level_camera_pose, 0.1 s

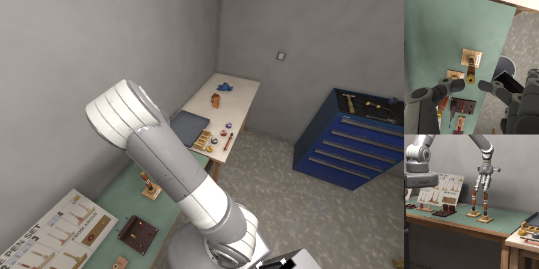R -192 732 510, 0 100 0, 96 0 -29, 26, tips 0 -26 158, 30 120 161, 0 23 160, -30 117 163. Base. Camera 1834, 0 73 69, 100 0 0
R452683377500600500596500471026t500500500i500500500m500500500r500500500 B500500500

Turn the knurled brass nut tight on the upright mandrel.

R452683378500600500599500515025i500504496r500506494
